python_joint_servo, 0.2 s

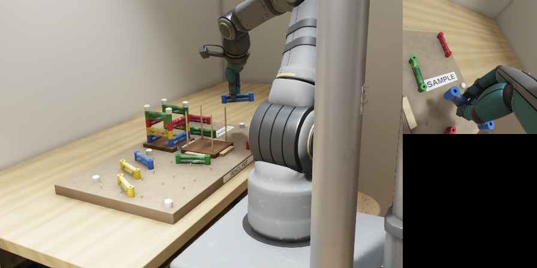R joints 99 30 61 96 -52 45 46, 366 -396 945, -4 7 -100, 43 -90 -8, 7, tips 12 29 105, 17 48 106, 3 49 105. Torso joints 477. Base. Camera -195 656 1230, 51 -80 -31, -85 -52 -5
arm.servo_j([1.720, 0.524, 1.059, 1.675, -0.904, 0.793, 0.807])
arm.gripper.move(0.007)
arm.move_thumb(0.012, 0.029, 0.105)
arm.move_index(0.017, 0.048, 0.106)
arm.move_middle(0.003, 0.049, 0.105)
torso.move(0.477)
base.move(0.000, 0.000, 0.000)

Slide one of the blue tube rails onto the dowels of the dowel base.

arm.servo_j([1.984, 0.490, 1.312, 1.806, -0.749, 0.703, 0.437])
arm.gripper.move(0.000)
arm.move_thumb(0.013, 0.040, 0.102)
arm.move_index(0.017, 0.042, 0.104)
arm.move_middle(0.004, 0.045, 0.104)
